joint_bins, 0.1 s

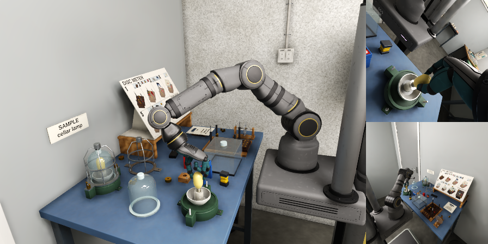R joints -26 41 19 74 10 96 -142, 337 285 119, 0 0 -100, -100 -8 0, 15, tips 13 21 105, 13 58 105, 5 38 53. Torso joints 538. Base. Camera 89 897 532, 40 -85 -33, -91 -40 -6

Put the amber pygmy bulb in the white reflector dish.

128 128 128 128 128 127 128 0 128 128 128 128 128 128 128 128 128 128 128 128 128
